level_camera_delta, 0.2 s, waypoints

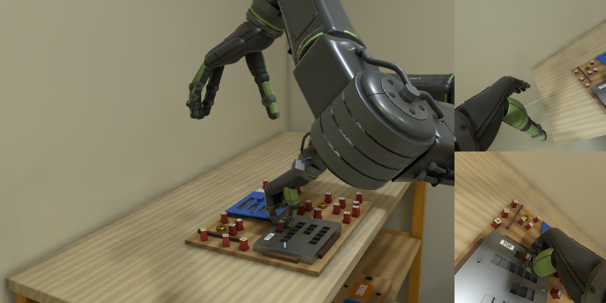R 103 468 1031, 1 100 1, -83 0 56, 5, tips 15 32 124, 17 59 125, 7 45 62, -10 42 56, -22 41 51. L 8 146 743, 0 100 0, 91 0 -41, 96, tips 15 12 123, 21 -106 124, 4 -106 125, -13 -107 122, -28 -104 102. Base. Camera 515, -1 27 96, 100 5 0

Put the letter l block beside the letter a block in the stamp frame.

R500501500500500500503t499499500i500502500m500499500r500500500l501499501 L500500500 B500500500
